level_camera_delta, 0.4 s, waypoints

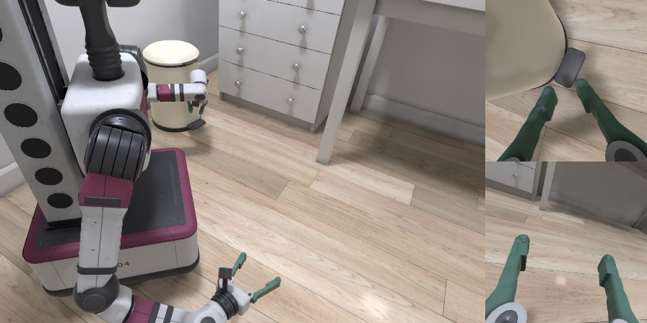R 89 763 456, 65 10 75, 76 -7 -65, 100. L -168 775 1267, -12 91 40, 99 14 -2, 29. Camera 926, 4 65 76, 100 -6 0

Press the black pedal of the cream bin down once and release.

R500500500 L505472470499500500553
